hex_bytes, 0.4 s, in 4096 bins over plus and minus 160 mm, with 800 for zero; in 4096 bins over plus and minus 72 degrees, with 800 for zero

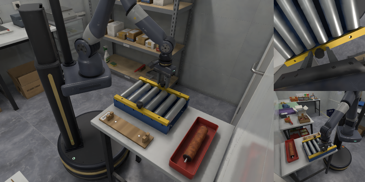R 150 560 793, 1 100 0, -70 1 71, 46. Base. Camera 1430, 1 61 79, 100 -1 0

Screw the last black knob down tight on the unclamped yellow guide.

7FC7FE78F80080080094A800800800
